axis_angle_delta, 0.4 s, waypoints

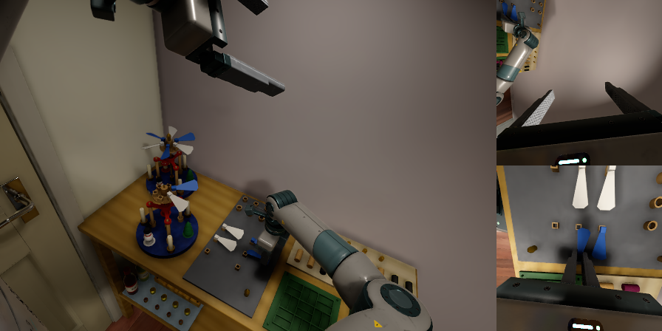R 633 -96 841, 0 0 -100, 99 11 0, 12. L 518 -40 1504, 87 -20 -44, 46 64 61, 128. Base. Camera 163 -259 1610, 66 40 -63, 60 -79 12

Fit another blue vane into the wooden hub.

right position: -0.8 2.4 11.1; rotation: 0.73 -0.10 -0.67 1.7; gripper: 0.0
left position: 0.0 0.0 0.0; rotation: -0.85 0.52 0.02 0.1
base: 0.0 0.0 0.0
